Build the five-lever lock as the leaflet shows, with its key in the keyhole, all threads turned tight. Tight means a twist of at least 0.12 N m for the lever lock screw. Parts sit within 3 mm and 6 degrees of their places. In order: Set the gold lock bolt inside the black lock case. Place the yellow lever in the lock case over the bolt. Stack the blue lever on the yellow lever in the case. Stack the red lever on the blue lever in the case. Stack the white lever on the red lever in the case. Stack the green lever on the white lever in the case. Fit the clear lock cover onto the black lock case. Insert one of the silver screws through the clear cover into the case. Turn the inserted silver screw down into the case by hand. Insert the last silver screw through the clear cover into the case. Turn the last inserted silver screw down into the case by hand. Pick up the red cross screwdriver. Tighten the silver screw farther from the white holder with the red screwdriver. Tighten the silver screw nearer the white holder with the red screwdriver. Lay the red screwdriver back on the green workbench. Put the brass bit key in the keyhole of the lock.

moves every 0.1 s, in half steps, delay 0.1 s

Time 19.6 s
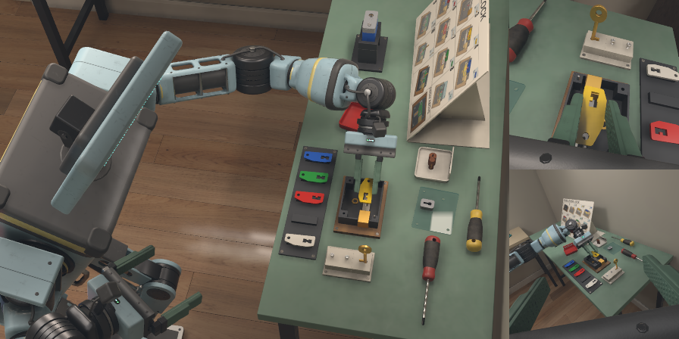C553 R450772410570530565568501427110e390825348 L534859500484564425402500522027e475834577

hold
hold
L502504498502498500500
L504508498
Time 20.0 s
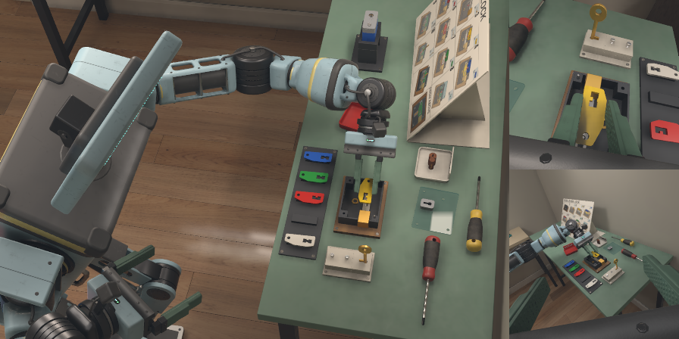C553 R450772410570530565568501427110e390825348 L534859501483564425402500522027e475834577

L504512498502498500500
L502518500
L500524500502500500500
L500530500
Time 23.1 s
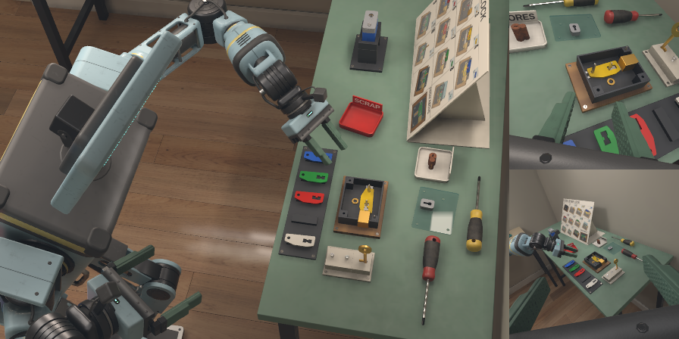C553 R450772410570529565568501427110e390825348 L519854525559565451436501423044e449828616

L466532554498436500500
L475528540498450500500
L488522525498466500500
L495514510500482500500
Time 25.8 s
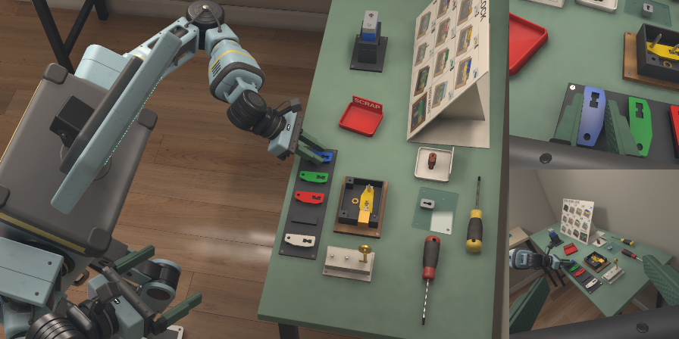C553 R450772410570530565568501427110e390825348 L512868535574564481475500403026e444833619

L518434469500558500500
L527442454500566500500
L536456445500566500500
L538468441500564500500
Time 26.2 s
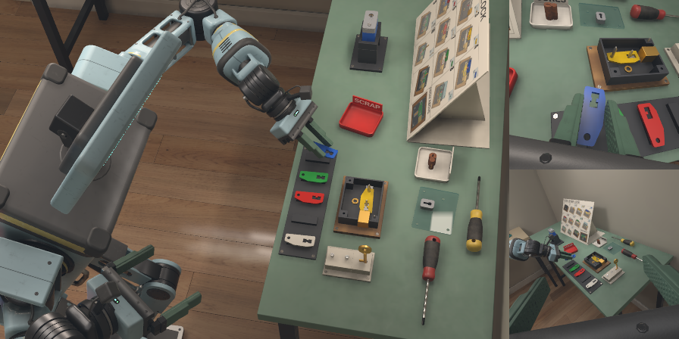C553 R450772410570529565568501427110e390825348 L517855528559565452437500423026e445829619

L540480441500564498500
L540488439500564498500
L540500439500566500500
L540508439500566500500
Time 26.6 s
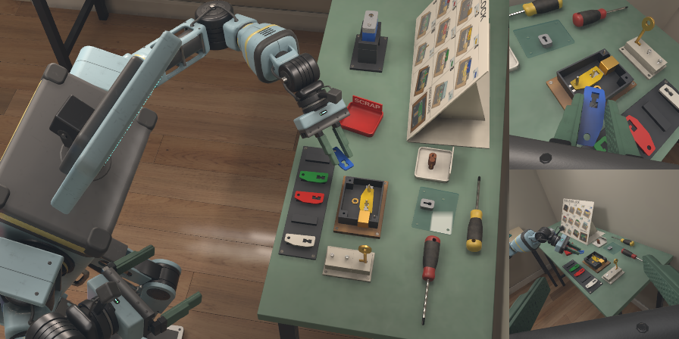C553 R450772410570530565568501427110e390825348 L525852515530565430408500460026e459832606

L536516445500562498500
L533524452500558498500
L528528462500552498500
L518528473500542500500
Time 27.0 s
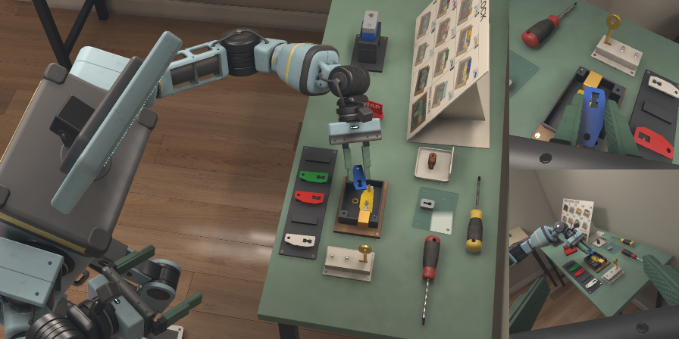C553 R450772410570530565568501427110e390825348 L532855505500564423400499500026e470835589

L511522485502528500500
L506512496502512498500
L502504500
hold
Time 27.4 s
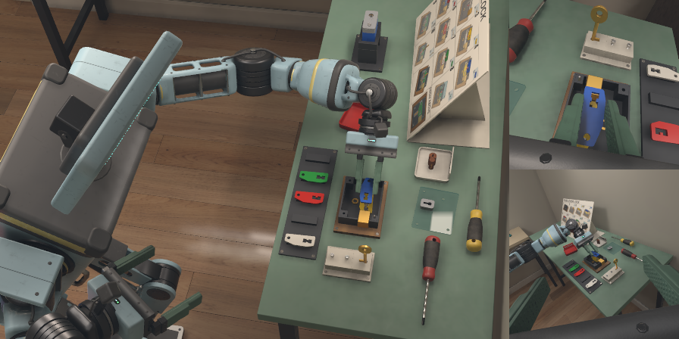C553 R450772410570530565568501427110e390825348 L535859500483564425402500522026e476834576

hold
L502502500500500502500
L502506500
L500512500
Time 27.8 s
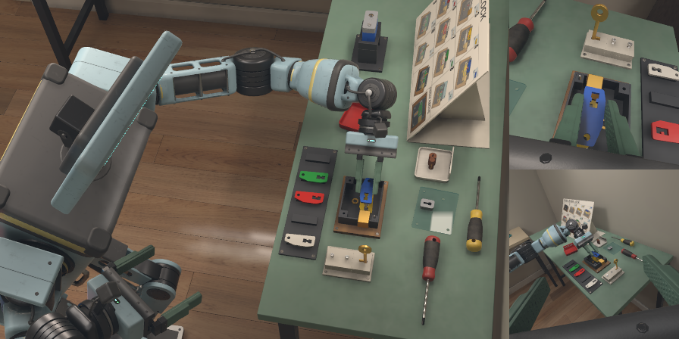C553 R450772410570529565568501427110e390825348 L535859500483564425402499522026e476835575

L500518500
L500524500
L502528500
L500528500
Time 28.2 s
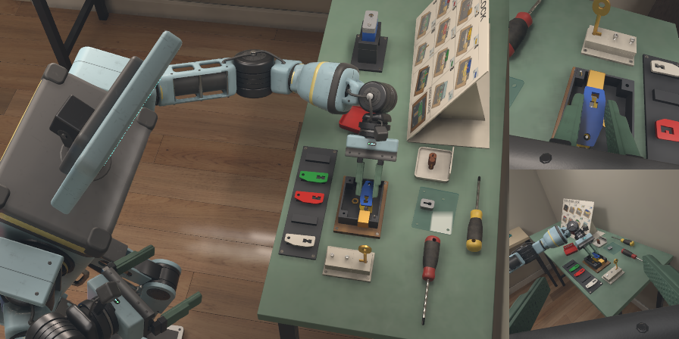C553 R450772410570530565568501427110e390825348 L535863500483564425402499522026e475836575

L500524500
L500516502
L500510500
L500504500
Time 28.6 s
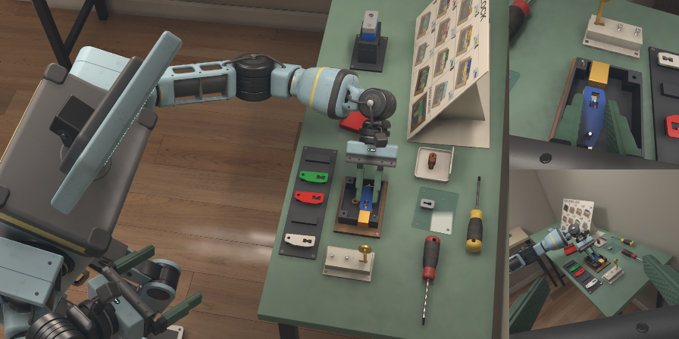C553 R450772410570530565568501427110e390825348 L535868500483564425402499522026e475838575

hold
hold
L500504500502500500510
L500504500502500500506
hold
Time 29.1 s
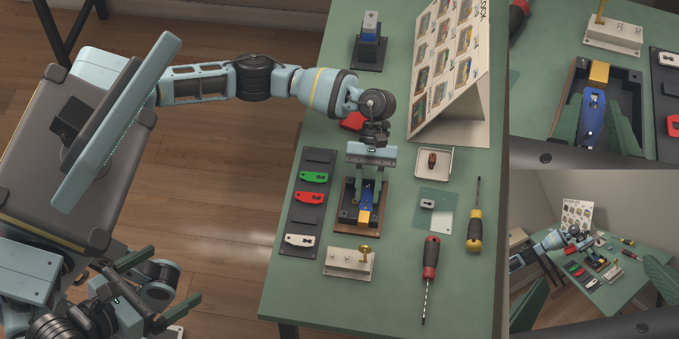C553 R450772410570529565568501427110e390825348 L535868501483564425402499522032e475838575

hold
L500498498
L500492500
L500478500
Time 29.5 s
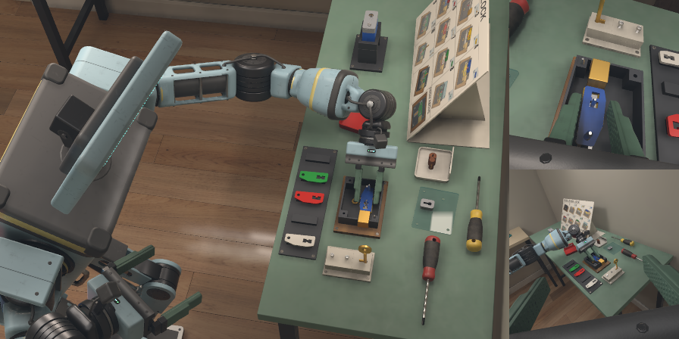C553 R450772410570530565568501427110e390825348 L535868500483564425402499522032e475838575

L500458500
L498446500500488500500e496476526
L492448501500466500500e480484563
L484456503500450500500e467490584
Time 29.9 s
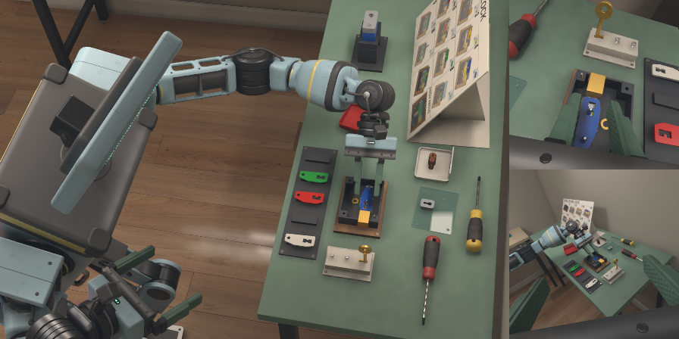C553 R450772410570529565568501427110e390825348 L535859500488565425401499515032e475835577

L472466504498444500500
L464474504498442500512
L458486505500444500500
L456492505500448500500
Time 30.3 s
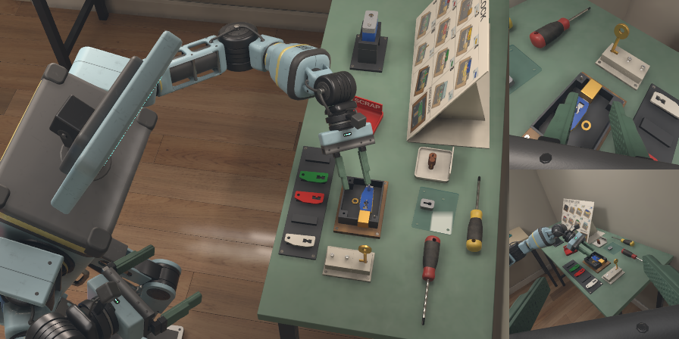C553 R450772410570529565568501427110e390825348 L529853501520565427403500474044e467833595

L454498507498448500500
L456502507498448500500
L454508509498446502500
L455514511500442502500
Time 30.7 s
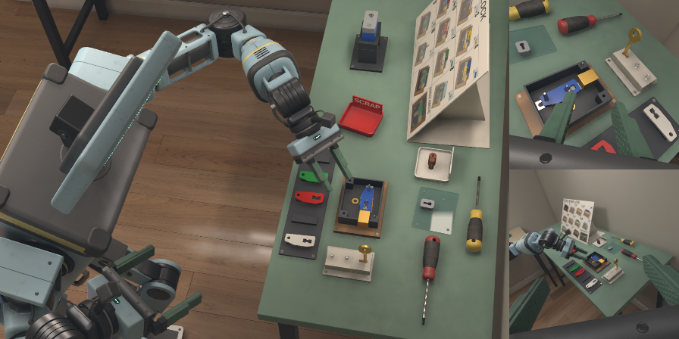C553 R450772410570529565568501427110e390825348 L519853503546565439420500439044e461829605

L455520513500438500500
L455526513500434500500
L459532515500436500500
L471530512498448498500
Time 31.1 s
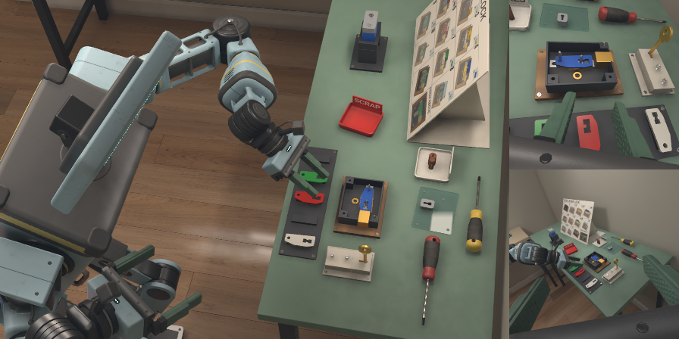C553 R450772410570530565568501427110e390825348 L508858506570565470460501408044e464835599

L483524509500464500500
L492514505500482500500
hold
hold
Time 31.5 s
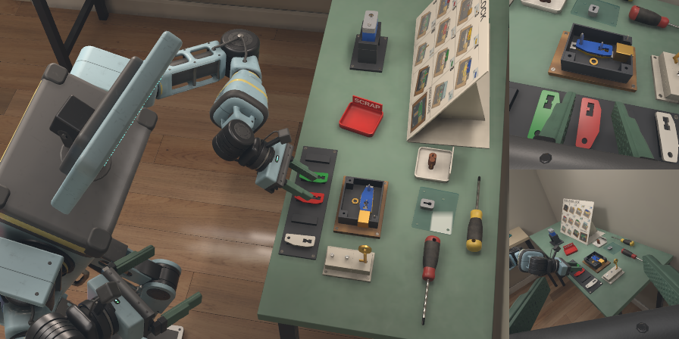C553 R450772410570530565568501427110e390825348 L506861508575564482476500403044e466838594

hold
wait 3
L502502498
hold
L500500500502500502500
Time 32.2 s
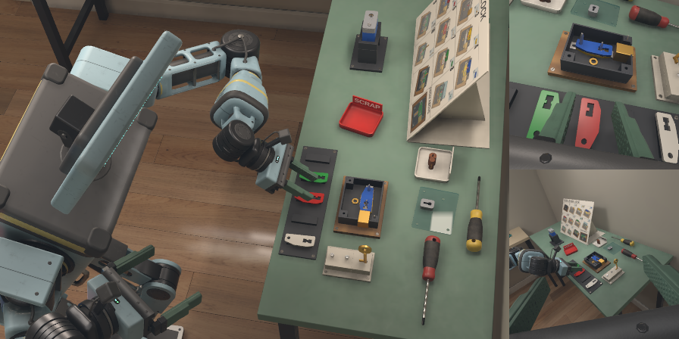C553 R450772410570530565568501427110e390825348 L506862507575564482476500403044e466838594

hold
L500502500
L498514500498498500500
L498526500
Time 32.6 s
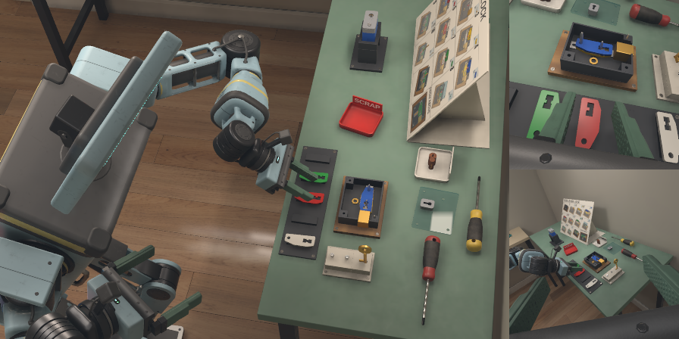C553 R450772410570529565568501427110e390825348 L506863507574565482476500403044e467839593

L498536500500498500500
L498538500
L498526498500498500500
L500512500
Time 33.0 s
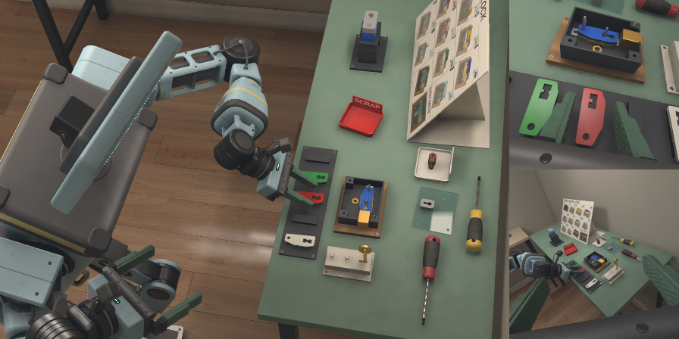C553 R450772410570530565568501427110e390825348 L505869507574565483477500403044e466842593

hold
hold
L500500500500500500460
L500500500500500500460
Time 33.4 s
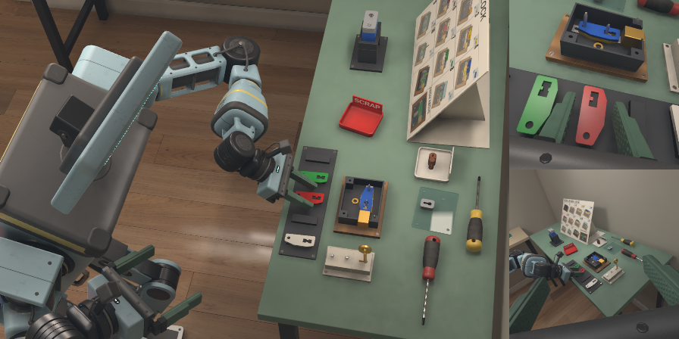C553 R450772410570529565568501427110e390825348 L505870507574565483478500402040e465843593

L500500500500500500460
hold
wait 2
L500496500
L500490500500502500500
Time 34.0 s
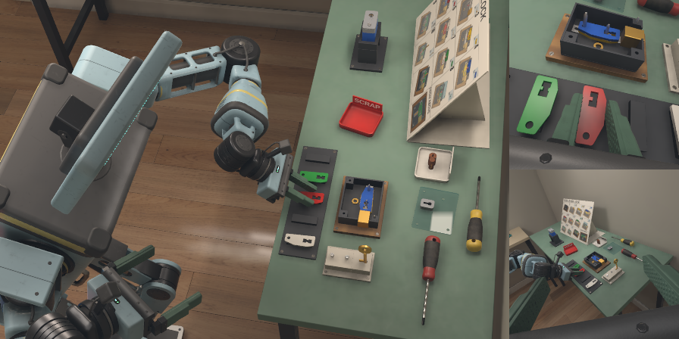C553 R450772410570530565568501427110e390825348 L505870507574565483478500402028e465843593

L498470496500516500500
L499452490500534500500
L507446484500550500500
L517450481500560500500e473452552
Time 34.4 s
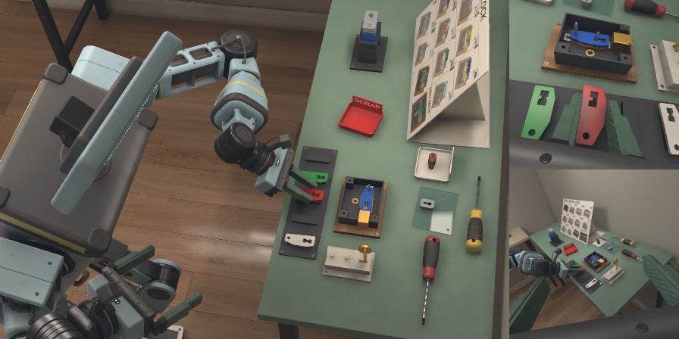C553 R450772410570529565568501427110e390825348 L505863506571565471462500408028e463837599

L531464480500564502500
L545478483500564500500
L549490487498560500500
L548496493498554500500
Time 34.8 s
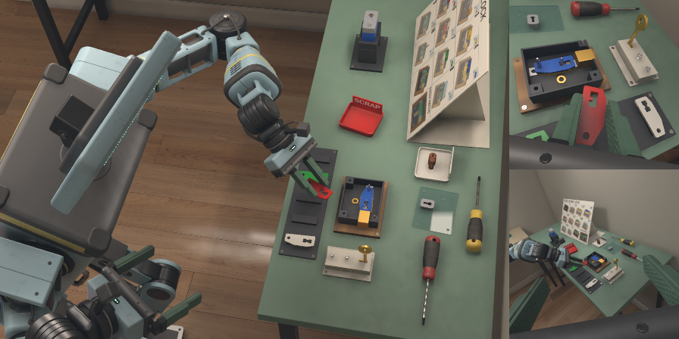C553 R450772410570529565568501427110e390825348 L513856502550565443425500434028e460831605

L546500495500552500500
L544502495500550498500
L542504495500552498500
L542508497500554500500
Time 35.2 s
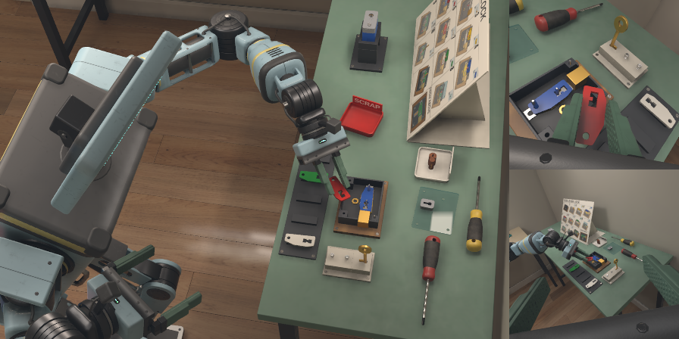C553 R450772410570530565568501427110e390825348 L522856501525565428406500467028e464832600

L540508497500554500500
L540510499502552498500
L536510502502548498500
L528508502500538500500
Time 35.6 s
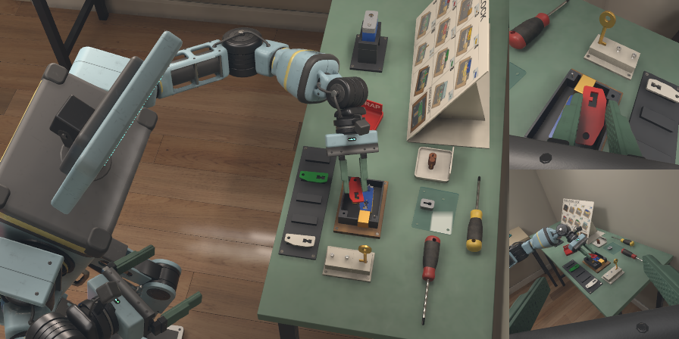C553 R450772410570530565568501427110e390825348 L531858500495565424400500506028e472834584

L520506503500526500500
L510504501500514498500
hold
hold
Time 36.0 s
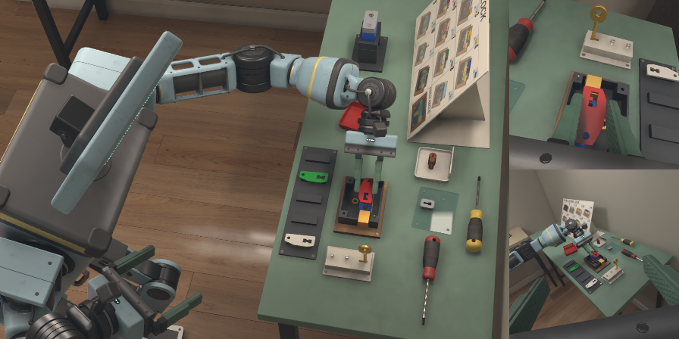C553 R450772410570530565568501427110e390825348 L534859500483564425403500523028e476833577

hold
hold
L502504502
L502508502
L502512500
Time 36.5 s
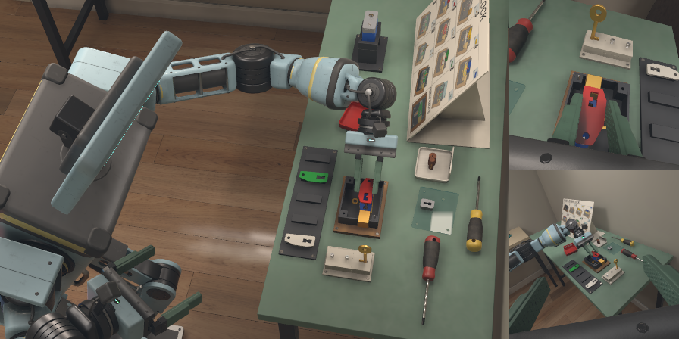C553 R450772410570529565568501427110e390825348 L535859501483564425403500522028e476833577

L502516500500498502500
L500520500
L500524500
L500526500
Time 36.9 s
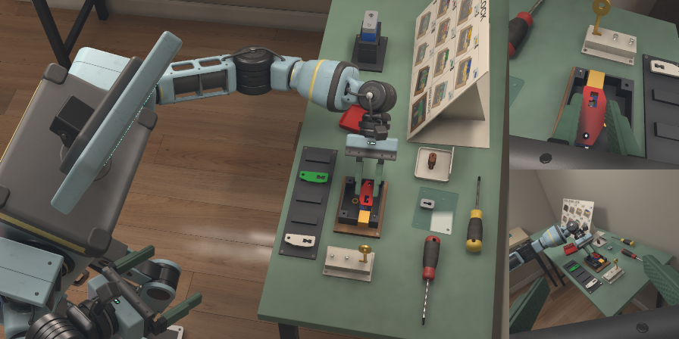C553 R450772410570530565568501427110e390825348 L535863501483564425402499521028e475835576

L500522500
L500514500
L500508500
hold
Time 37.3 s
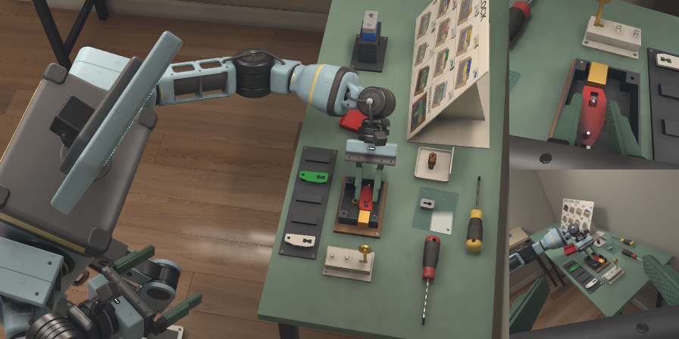C553 R450772410570530565568501427110e390825348 L535867501483564425402499521028e475836576

hold
L500502500502500500510
L500502502502500500506
hold
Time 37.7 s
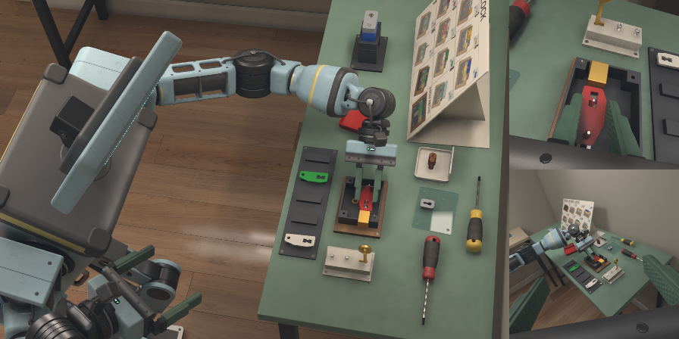C553 R450772410570529565568501427110e390825348 L535867501483564425402499521030e475836576

hold
L500498500
L500496500
L500490500
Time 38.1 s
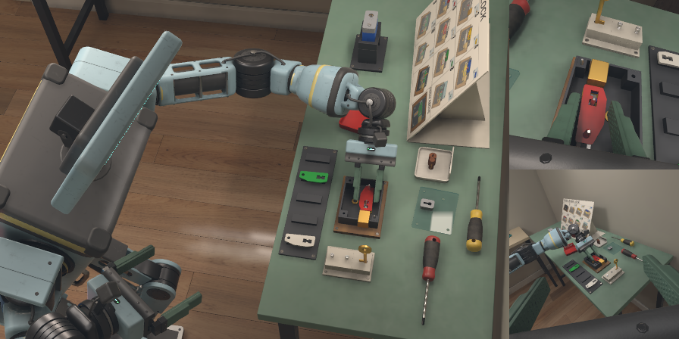C553 R450772410570530565568501427110e390825348 L535867501483565426402499521034e475836576

L500472500
L500454498500496500500
L495438492500478498500
L491428489500456498500e478474568
